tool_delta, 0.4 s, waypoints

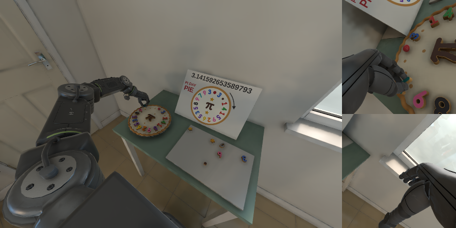R 527 259 124, 0 100 0, 57 0 82, 81, tips 13 -10 103, 18 89 104, 3 90 105, -11 90 102, -24 88 86. L -177 512 618, 0 100 1, -94 0 -35, 3, tips 13 -30 105, 20 -46 106, 5 -47 105, -8 -34 51, -18 -34 46. Base. Camera 587, 0 69 72, 100 0 0

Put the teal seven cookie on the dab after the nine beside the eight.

L500498512501502508497t500494498i499503499m500503499r500500500l500500500 B500500500
